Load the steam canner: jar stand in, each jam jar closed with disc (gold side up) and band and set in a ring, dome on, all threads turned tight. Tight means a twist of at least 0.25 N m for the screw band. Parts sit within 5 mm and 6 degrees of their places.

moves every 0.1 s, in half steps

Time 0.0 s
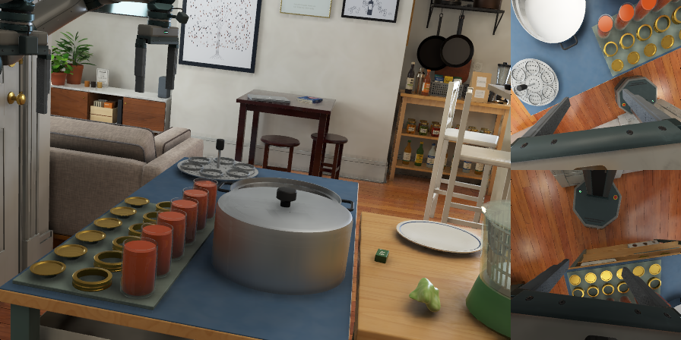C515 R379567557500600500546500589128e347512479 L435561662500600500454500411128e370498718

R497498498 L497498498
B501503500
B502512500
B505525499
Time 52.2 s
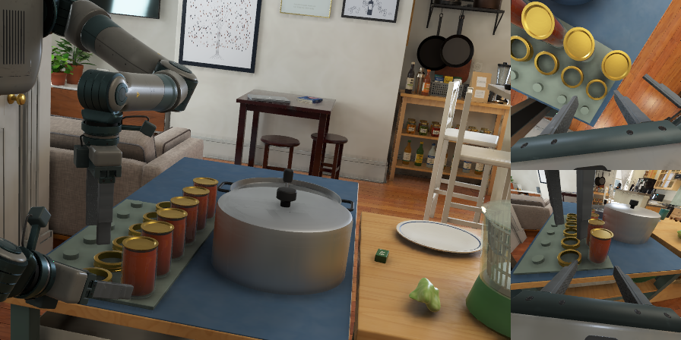C515 R446624487541541582589500455086e349565472 L435612510500600501549501413086e453549593

R498524508 L491574500
hold
L499514502
hold
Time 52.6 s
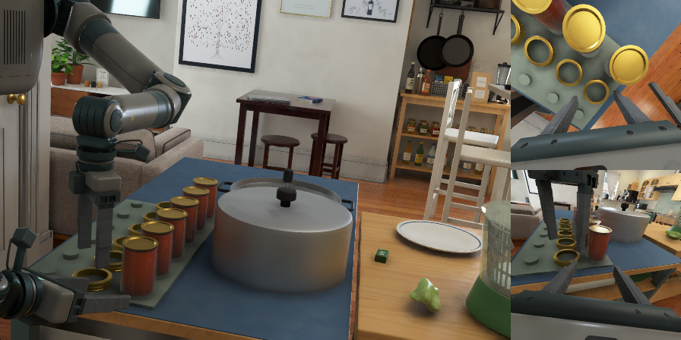C515 R446627487548534581586500449086e347570474 L434622510500600500557500418086e450554593

hold
hold
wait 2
R499496506 L501498503
L503498504
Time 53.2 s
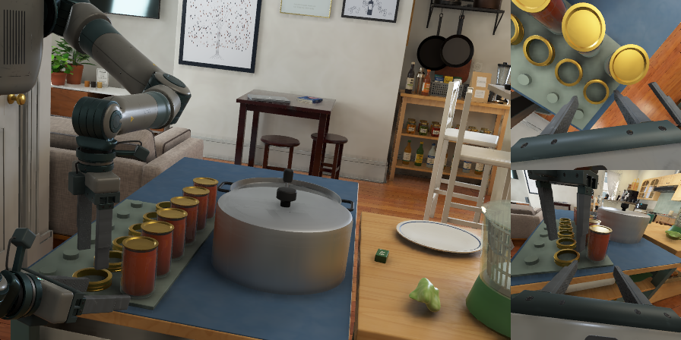C515 R446627487548534581586500449086e347570474 L434622510500600500556500417086e450555594

R499496506
hold
hold
hold
L498510503
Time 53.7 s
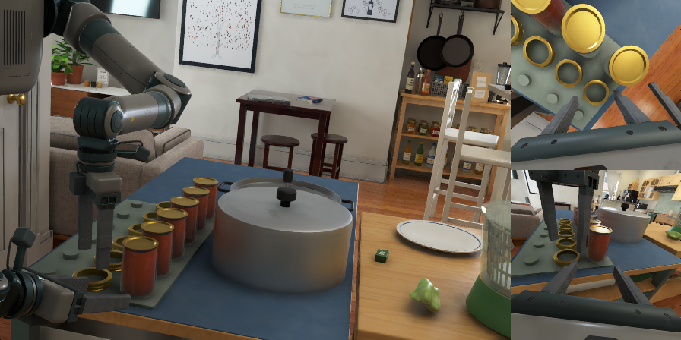C515 R446627487548534581586500449086e347570474 L434622510500600500556500417086e450555594

L499524502
L499546502e487518495
L500560500e484522496
L500556500
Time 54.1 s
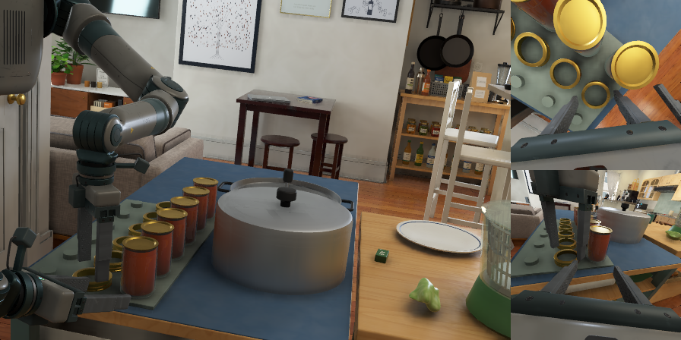C515 R446627487548534581586500449086e347570474 L434629510500600500556500417086e449557594

L499542502
L498524503
hold
hold
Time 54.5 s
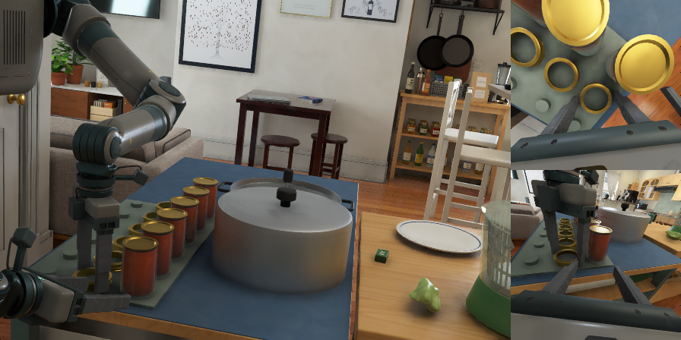C515 R446627487548534581586500449086e347570474 L434634510500600500556500417086e448559594

hold
L499498502500500500481
hold
hold
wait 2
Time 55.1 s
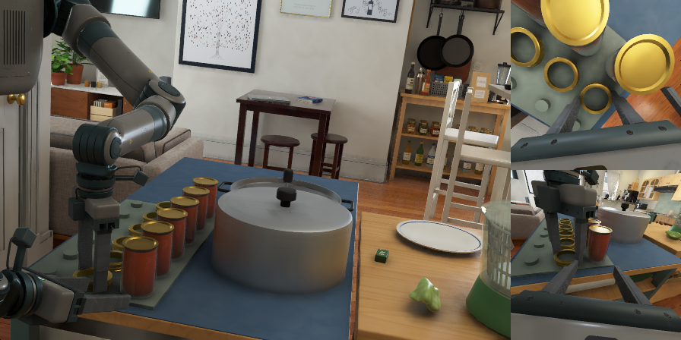C515 R446627487548534581586500449086e347570474 L434634509500600500556500417074e448559593

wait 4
L499492502
R500496504 L499484502
R506496515 L498458503
R514496528 L500430504
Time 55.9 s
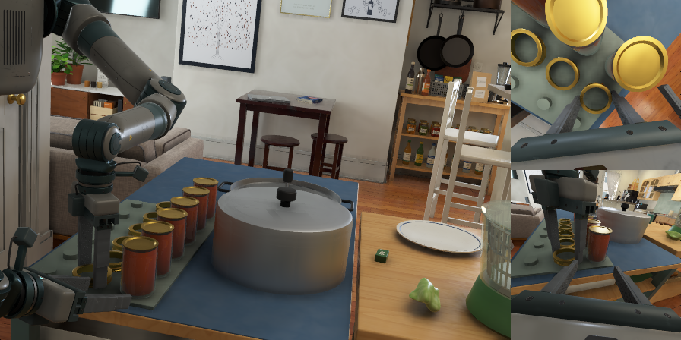C515 R447627488548534581586500449086e347570474 L434631509500600500556500417074e448559593

R529496555 L502394505500496500500
R541498578 L503368504500490500500e525434491
R551498593 L511352501500478500500
R552498596 L523350499500466500500
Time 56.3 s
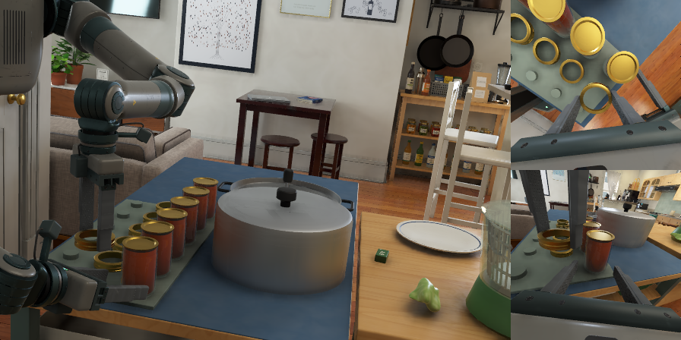C515 R453627499548534581586500449086e348571475 L435611509500600500562499422074e452550593

R544496582 L549374495502454501500
R532496561 L574406491502448501500
R519496536 L593462486502446501500
L598508484500448500500
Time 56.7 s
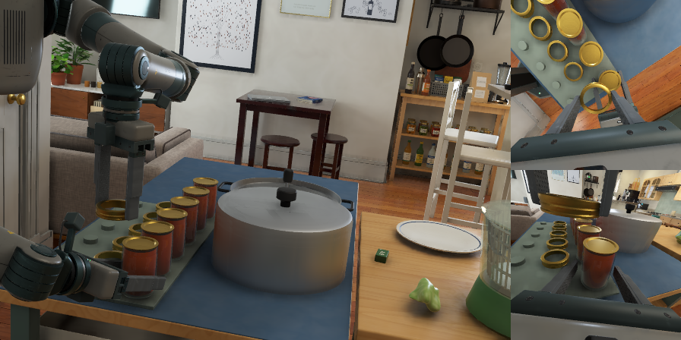C515 R458627508548534581586500449086e350573478 L444597508500600500579501439074e454541591

L582536489498456499500
L561540493498468499500
L533528498
R497496505500500500470 L515514502499492497500
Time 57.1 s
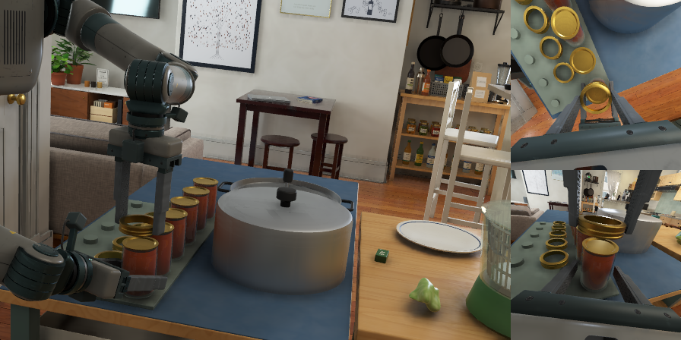C515 R459627509548534581586500449086e350573478 L456603506499600501590501456074e453542591

hold
hold
hold
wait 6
L498504503
